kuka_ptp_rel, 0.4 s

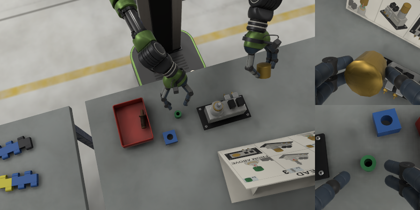R joints -7 -7 92 38 -49 80, 541 -135 68, 53 -11 -84, -20 -98 1, 46, tips 0 -32 146, 12 31 147, -12 31 146. L joints -5 -5 113 27 -62 97, 574 169 212, 58 20 -79, 33 -95 0, 41, tips 0 31 145, 12 -27 145, -12 -28 145. Torso joints 808. Base. Camera 868 -265 1044, -34 5 -94, 33 94 -6

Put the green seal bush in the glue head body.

R: PTP_REL {A1 0.28, A2 0.00, A3 -0.15, A4 0.55, A5 -0.05, A6 -0.78}
R: GRIP(46.1)
L: GRIP(26.6)
